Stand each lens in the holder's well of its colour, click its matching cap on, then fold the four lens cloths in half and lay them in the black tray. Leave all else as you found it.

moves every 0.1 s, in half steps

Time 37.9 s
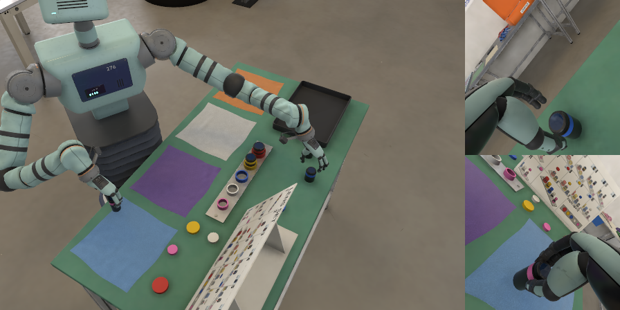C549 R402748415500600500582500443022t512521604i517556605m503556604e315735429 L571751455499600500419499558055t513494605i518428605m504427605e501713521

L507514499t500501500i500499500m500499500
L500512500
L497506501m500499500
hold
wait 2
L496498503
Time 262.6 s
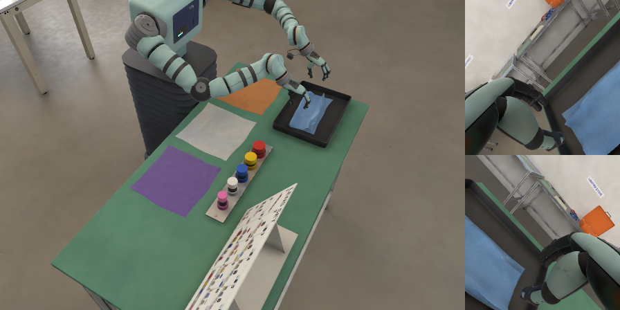C549 R567744528515598492586483453044t513511605i518568605m503568605e469717519 L592744572515598492414517547045t513489604i518432605m504432605e545704659

R500546500502500501500e507584530 L498546499501500503500e495588491
R500552500e507590532 L501552498e496592489
R498548499e507586530 L498548499e497586492
R497538501e510576529 L497538501e499578493
R496530503e512574535 L496530500499500497500e498576490
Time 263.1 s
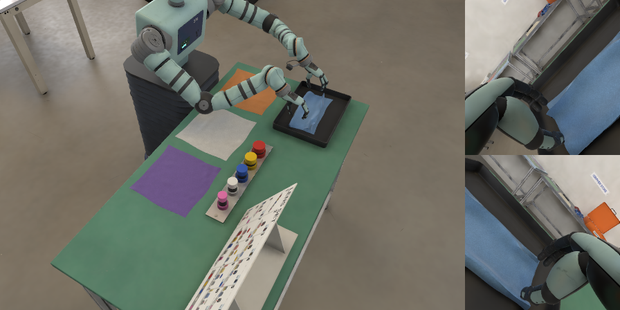C549 R567758528515599493587484453044t513511605i518568605m503568605e471740528 L592758572514599492413516547045t513489604i518432605m504432605e544727658

R496520500e514572540 L496520500e499576488
R496504500496502498500e516550541 L497502501e496558485
Re508520529 L497494501e495528488
R496492503498500499500
hold
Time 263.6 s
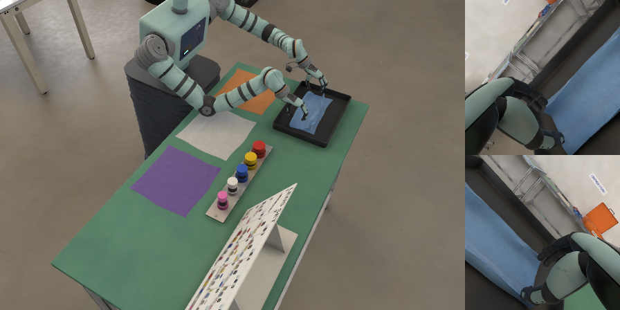C549 R567759528516598492586482453044t513511605i518568605m503568605e473752536 L592759572515599492414517547045t513489604i518432605m504432605e543739656

hold
R504500497 L502500496
R510500494501500503500e510484485 L508500493502500501500m500501500
R518498491503498504500e515472474 L515498487503498504500
R524498487505498504500t500501500i500499500m500499500e521460470 L519498483504498506500t500499500i500501500m499500500
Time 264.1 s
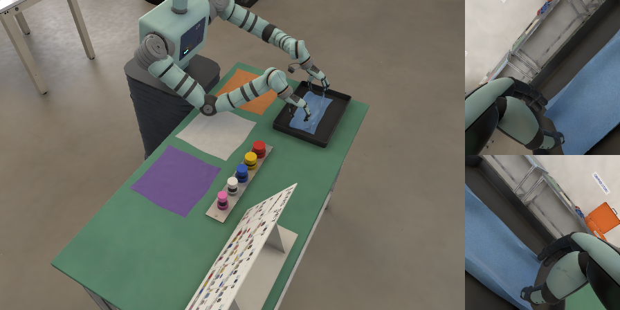C549 R570759527513599493587485453044t513511605i518568605m503568605e474749533 L595760570512599493413514547044t513489604i518432605m504432605e544738653

R529498485505498507500e527450471 L524498478505498509500m500501500
R533498483505498507500e532444475 L527500477506498510500m499500500
R536498482504498506500e533442487 L525504481505498507500t500495500i500503500m500502500
R533500483504498506500t500501500m500499500 L519508485502498505500t500499500i500501500
R527502486504498506500i500499500 L511510492t500496500i500503500
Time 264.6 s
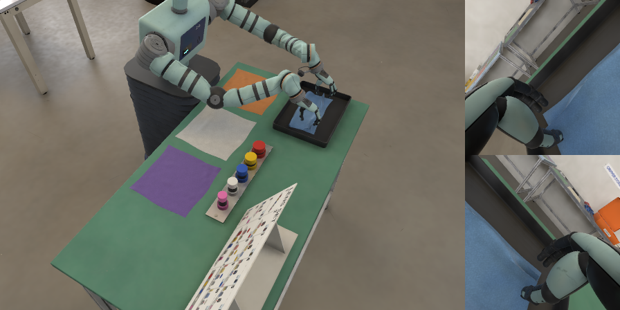C549 R580760522506600497588493454043t513512605i517567605m503567606e482734529 L602762565505600497411505546040t513486604i518434605m503434605e545733644

R520506492 L504512495500500500500t500501500i499500500
R512510495502500501500t500501500 L501514498i499500500
R504514495 L500514500i500499500
R501514498 L497512501
R500512500 L497508501
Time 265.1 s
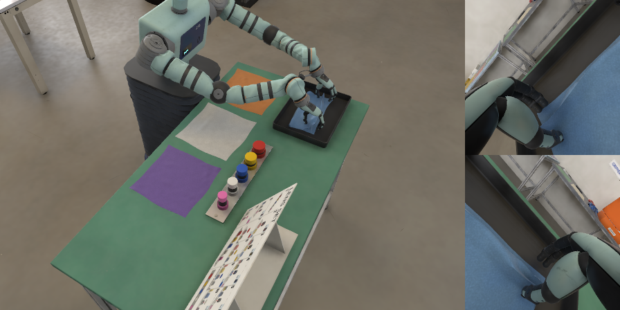C549 R583765521504600498589495454041t513513605i517566605m503566606e486729531 L603766565505600498411505546040t513487604i518434605m503434605e545734642

R497512501 L497504501
R496508500
R496504500
R496502500 L496498500
hold
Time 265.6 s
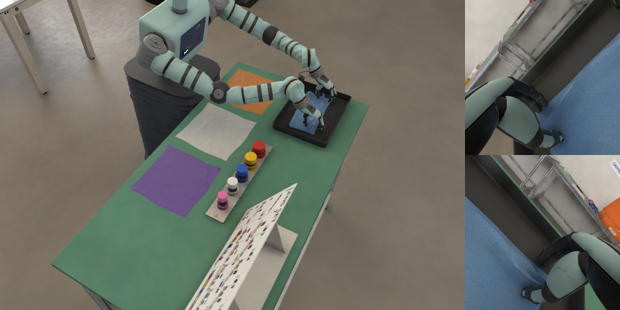C549 R583767521504600498589495454041t513513605i517566605m503566606e486730531 L603767565505600498411506546040t513487604i518434605m503434605e545734642

hold
Rt500503500i500497500m500497500 Lt500497500i500503500m500503500
Rt500505500i500495500m500495500 Lt500495500i500505500m500505500
Ri500495500m500494500 Li500505500
Rt500505500i500495500m500494500 Lt500495500i500505500m500505500
Rt500505500i500494500m500494500 Lt500496500i500505500m500505500
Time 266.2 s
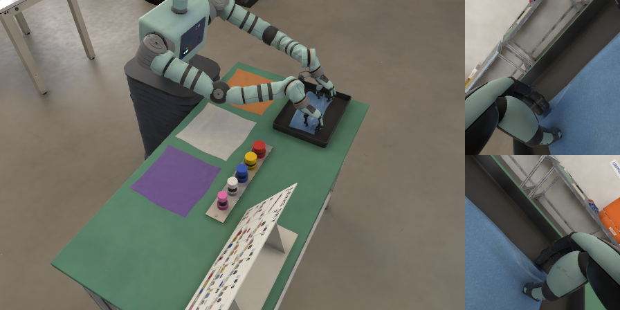C549 R583767521504600498589495454030t513517605i517561606m503560606e486730531 L603767565505600498411506546030t513482605i518440605m503440605e544734642

Ri500494500m500494500 Lt500496500i500505500m500505500
Rt500505500i500494500m500494500 Lt500496500i500505500m500505500
Rt500505500i500494500m500494500 Lt500496500i500505500m500505500
Rt500505500i500494500m500494500 Lt500495500i500505500m500505500
Rt500506500i500494500m500494500 Lt500495500i500506500m500505500
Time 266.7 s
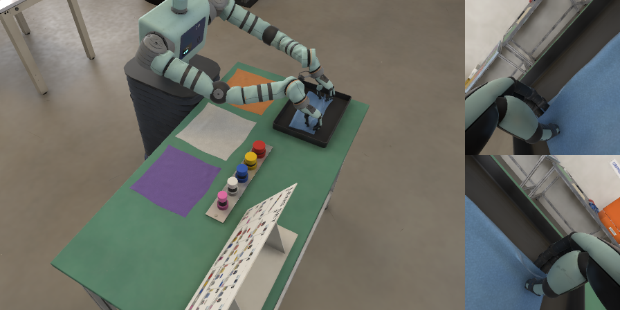C549 R583767521504600498589495454016t513523605i517552606m503551606e486730531 L603767565505600498411506546017t513477605i518447606m503447605e544734642

Rt500506500i500494500m500494500 Lt500495500i500506500m500505500
Rt500506500i500494500m500494500 Lt500495500i500506500m500505500
Rt500506500i500494500m500494500 Lt500495500i500506500m500505500
Rt500507499i500493499m500494499 Lt500495500i500506500m500505500
Rt500507499i500493498m500494499 Lt500495500i500506499m500505500
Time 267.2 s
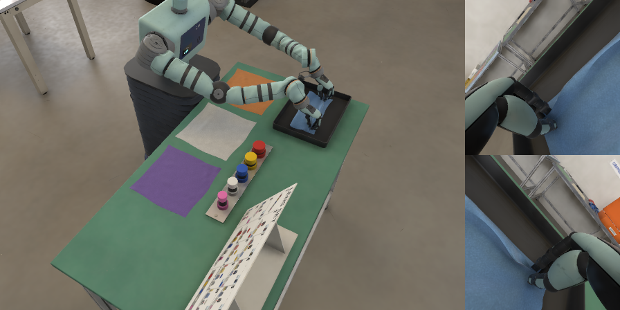C549 R583767521504600498589495454000t513530605i518544606m503543606e486730531 L603767565505600498411506546002t513470605i518455606m503455605e544734642

Rt500506499i500494498m500495499 Lt500495500i500507498m500506500
Rt500503499i500498499m500499499 Lt500494500m500506500
Rt500508497i499495498m501497498 Lt500493500m500506500
Rt501512496i499491497m501496498 Lt500494499i499501500m500502499
Rt501513496 Lt501490497i499506498m501504498
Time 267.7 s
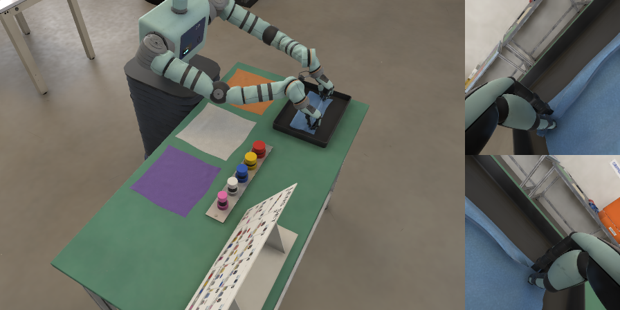C549 R583767521504600498589495454000t513530605i518543606m504542606e486730531 L603767565505600498411506546000t512468606i518457606m503459607e545734642

Rm500495498 Lt501485495i499509497m501506497
Li499510496
hold
Lt502485495
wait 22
R495496502 L499496502
R495494502 L499494502
R496490500 L498490499
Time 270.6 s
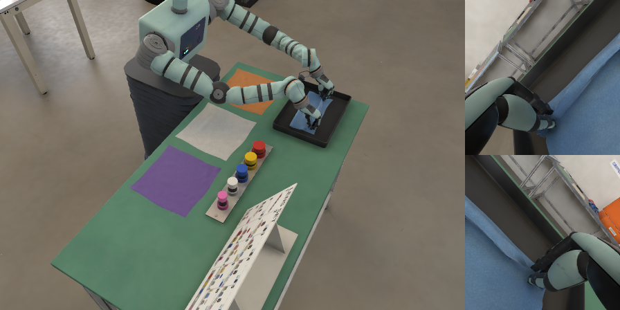C549 R583767521504600498589495454000t513530605i518542606m503541606e485730531 L603767565505600498411505546000t512468606i519458605m503460607e545734642

R496486500 L498488499
R495484502 L497486501
R495482502 L497482501
R492480503499500497500 L496478500499500497500
R489476504496500494500 L495474502496500494500
